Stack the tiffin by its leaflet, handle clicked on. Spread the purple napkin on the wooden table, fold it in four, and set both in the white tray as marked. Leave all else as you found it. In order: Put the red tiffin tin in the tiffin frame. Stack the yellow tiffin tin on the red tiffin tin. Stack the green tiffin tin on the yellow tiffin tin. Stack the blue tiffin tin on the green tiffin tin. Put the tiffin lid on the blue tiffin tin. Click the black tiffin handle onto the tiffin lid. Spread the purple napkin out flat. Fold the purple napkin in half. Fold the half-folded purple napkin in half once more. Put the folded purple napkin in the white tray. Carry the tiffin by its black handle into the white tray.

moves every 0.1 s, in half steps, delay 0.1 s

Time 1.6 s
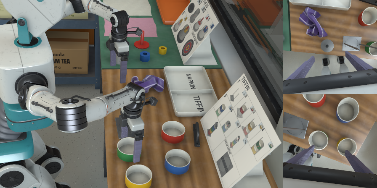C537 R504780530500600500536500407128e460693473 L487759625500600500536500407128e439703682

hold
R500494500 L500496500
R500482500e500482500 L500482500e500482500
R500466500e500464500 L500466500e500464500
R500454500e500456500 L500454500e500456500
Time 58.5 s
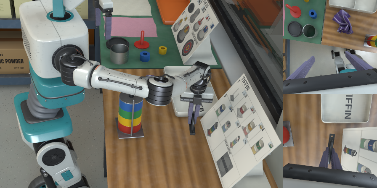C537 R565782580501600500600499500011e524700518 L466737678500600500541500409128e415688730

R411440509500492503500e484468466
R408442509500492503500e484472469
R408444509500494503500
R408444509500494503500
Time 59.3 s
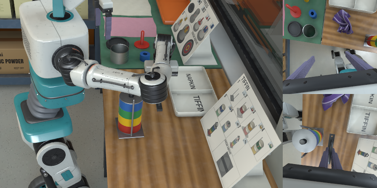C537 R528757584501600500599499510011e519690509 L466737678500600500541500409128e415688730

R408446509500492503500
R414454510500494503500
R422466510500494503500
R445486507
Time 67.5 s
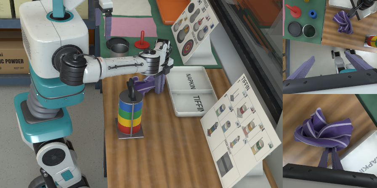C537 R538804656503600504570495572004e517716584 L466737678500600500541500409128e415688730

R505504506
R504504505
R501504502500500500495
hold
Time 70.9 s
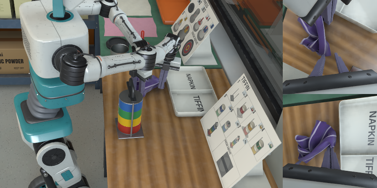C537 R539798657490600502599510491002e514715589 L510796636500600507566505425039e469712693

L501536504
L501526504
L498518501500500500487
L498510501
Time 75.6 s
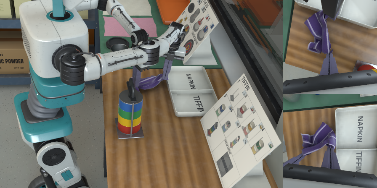C537 R543781656491600503599509493002e516706587 L508785644500600504552503414001e465707700

R528448490 L507442533500536497500
R525452489499498498500 L507446533502534499500
R525452489499496498500 L507446533502536496500
R525452489 L506446535502536496500
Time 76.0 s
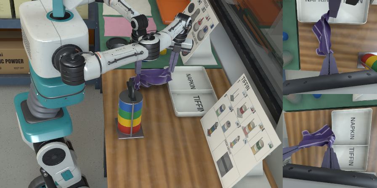C537 R549769653492600502600508495002e516701587 L510772651504600503527502404001e460700706

R525452489499496498500 L506446535502536496500e479466518
R525454489500496497500 L508448535503536497500
R524454488 L510450533505534496500
R522456486500498497500 L513450534505534496500
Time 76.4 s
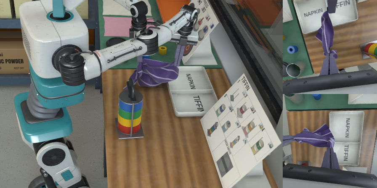C537 R555758651493600502600507498002e515696589 L511760659508600504499504400001e455693711

R518460487499496498500 L515452537505536496500
R516462484499496498500 L519458539503536497500
R508464485499496498500 L522462539503534495500
R509466482 L525462539505534496500
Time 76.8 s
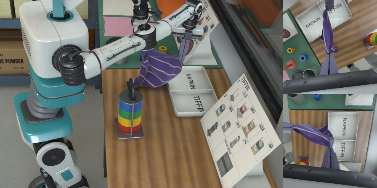C537 R559749647495600501600505501002e513691591 L516749668512599503470507405001e450689714

R507466484499498498500 L526462541506536495500
R507468484500496497500 L527464538506536495500
R504468483 L528464539506536495500
R506466482500498500500 L528462539507534496500
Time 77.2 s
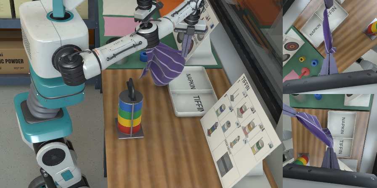C537 R560742644496600501600504503002e514688588 L521742676516599503448511415001e449688715

R506468482499496498500e501476492 L526462541507534496500
R504470483 L526466541507536496500
R504472483499498498500 L529470538509536495500e496486498
R503476482499498498500 L532476538509534495500
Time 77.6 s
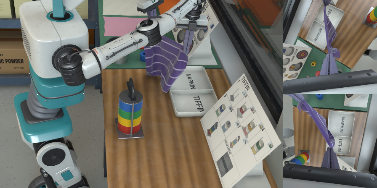C537 R561734641497600501600503506002e515682584 L528733685521598502426518435001e448685715

R500482482497498497500 L535482541510532497500
R499486483497498497500 L539488540512532498500
R497490481497498497500 L539492540513534497500
R495494481497498497500 L540494542513532497500
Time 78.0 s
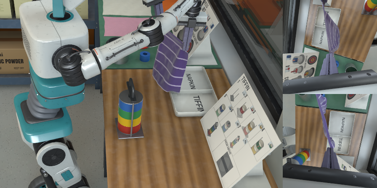C537 R559731639498600502600502509002e517680580 L536730691524597502413522455001e450684713

R493494480 L542494543513532497500
R495494478496498498500 L542494543515530496500
R496494480 L537496544515526496500
R499496480 L526496543513518497500
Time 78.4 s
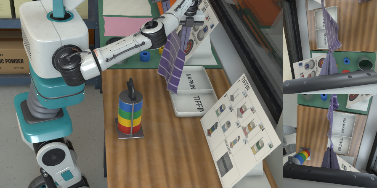C537 R556729638499600503599501512002e519679574 L546728696528596500406528481001e455684709

R502498477493502498500 L515498540512508498500
L505502537510500499500
hold
L496504532
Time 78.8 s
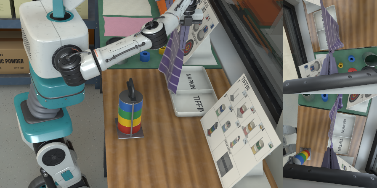C537 R555728639500600504599500512002e520678572 L549727697530595498405529491001e458684706

hold
hold
hold
hold
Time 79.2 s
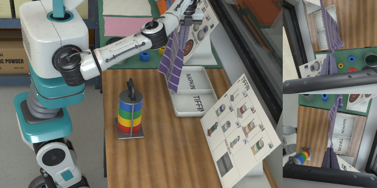C537 R555728638500600504599500512002e520678572 L549727697530595498405530491001e458685706

hold
hold
hold
hold
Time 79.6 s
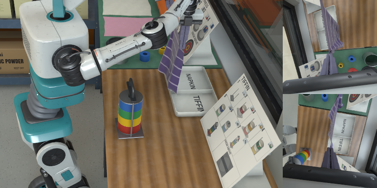C537 R555728638500600504599500512002e520678572 L549727697530595498405530491001e458685706

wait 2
R505504475 L493504532
R491504474 L481500527510494502500
R474502472 L463496521510494505500e476488521
R449498470 L438492510508492509500e462484529
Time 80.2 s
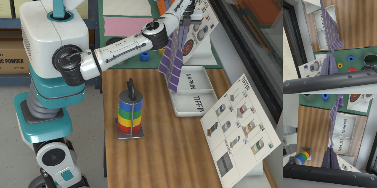C537 R552728638500600503599500512002e521678569 L546726696529596499405529491001e455684708

R425496467e508482451 L415488498507492512500
R409496467e505482454 L400488493506494513500
R400498469e503486461 L393486488504496515500
R396500473494500505500e501488470 L392492487503496516500
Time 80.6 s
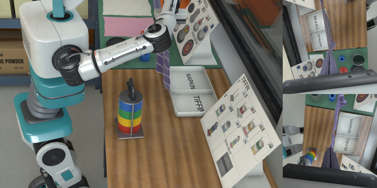C537 R533727634501600502599499511002e522674559 L526723691522598501403522490001e445681716

R393502475e499488480 L391494485502496514500
R393504478495500507500e498490488 L391498485502498514500
R391504479495500507500e496490495 L389502486502498514500
R392506481495500507500e496492501 L390506488500498513500
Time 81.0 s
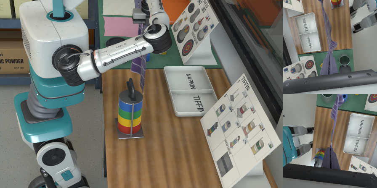C537 R512727631498600501599502511002e522672556 L506722687514599501402514490001e436681721

R391508482496500508500e495492507 L389508489500498513500
R389508483496500508500e493490514 L389510492500498513500
R392510484496500508500e493490519 L390512491499498511500
R396510486496500508500e492490522 L396512491499500511500
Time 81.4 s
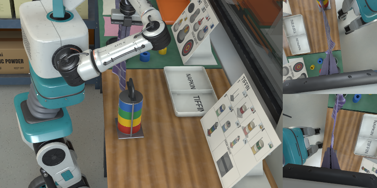C537 R486729627493600500599507511002e520669558 L479724684507600500401507489001e420683728

R407510486496500508500e491492523 L407512495501500510500
R436516489498500507500 L435518497501498510500
R467522491 L467524499502498509500
R507532496 L508532504
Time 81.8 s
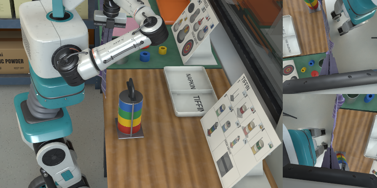C537 R472732626490599500599510511002e519668562 L465728682501600499401501489001e412685730

R544540499497500500500 L543540508
R568550503497500497500 L570550512
R580558505498500494500 L583560514
R582566504499500493500e517536483 L583568514
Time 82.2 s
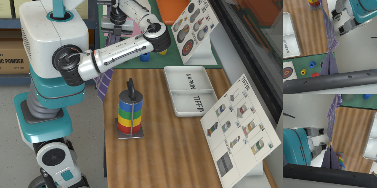C537 R485742627491600499599509511002e523676560 L479738684499600499401499489001e421689729

R578572502499500493500e516534481 L580572514502498496500
R572578502499498493500e512534490 L576578512503498495500
R568582503499498493500 L571582513503500495500
R566584504499500493500 L568584513503500495500e535528489
